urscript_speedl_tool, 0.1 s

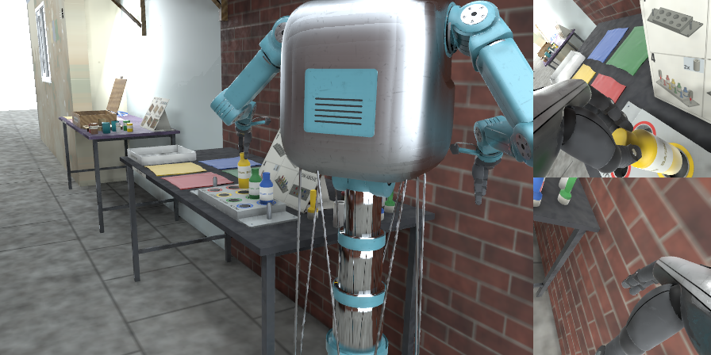R 596 354 1332, 0 100 0, 40 0 91, 96, tips 15 -12 123, 21 106 124, 4 106 125. L -86 344 1921, 0 100 1, 20 1 -98, 19, tips 15 -29 124, 21 -62 125, 4 -65 125. Base. Camera 532, 0 22 98, 100 0 0

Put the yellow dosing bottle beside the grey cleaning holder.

speedl(in_tool([0.000, 0.000, 0.000, 0.00, 0.00, 0.00]), a=5) # right
rq_move(0) # right
set_thumb([0.000, 0.000, 0.000]) # right
set_index([0.000, 0.000, 0.000]) # right
set_middle([0.000, 0.000, 0.000]) # right
speedl(in_tool([0.000, 0.005, 0.019, 0.00, 0.00, 0.00]), a=5) # left
rq_move(245) # left
set_thumb([0.000, 0.000, 0.000]) # left
set_index([0.000, 0.000, 0.000]) # left
set_middle([0.000, 0.000, 0.000]) # left
set_base([0.000, 0.000, 0.00])
